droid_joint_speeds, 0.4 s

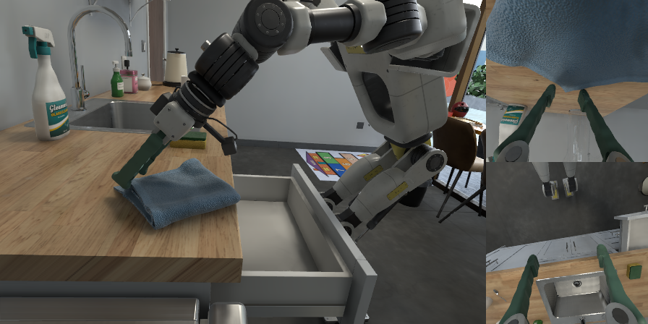R joints 164 3 -91 98 -83 42 -172, 433 6 1194, 0 0 -100, 0 100 0, 124. L joints 124 50 -117 37 -34 30 86, 817 661 949, 62 -13 -77, 21 98 0, 50. Torso joints 403. Camera 677 1176 1164, -10 -93 -34, -99 8 8

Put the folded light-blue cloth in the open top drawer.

[0.00, 0.00, 0.00, 0.00, 0.00, 0.00, 0.00, 0.00, -0.03, 0.00, 0.01, -0.01, 0.02, 0.00, 0.00, 0.60, 0.000]
